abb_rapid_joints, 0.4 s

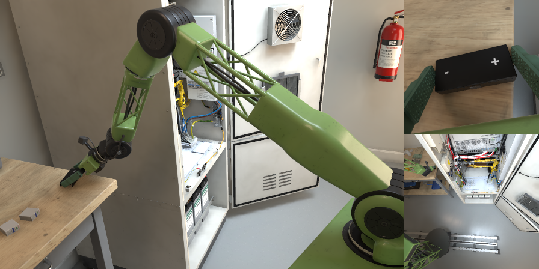R joints -12 54 98 137 33 22, 1037 305 920, 64 52 -56, 63 -78 0, 104. Torso joints 700. Base. Camera -102 757 1603, 63 -64 -44, -73 -69 -5
MoveAbsJ [-12.3,54.5,98.2,137.0,33.1,22.2], vmax, fine, tool0;
g_MoveTo 103.8;
Set_torso [700.0];
Set_base [0.0,0.0,0.0];

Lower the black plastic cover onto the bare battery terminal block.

g_MoveTo 91.8;
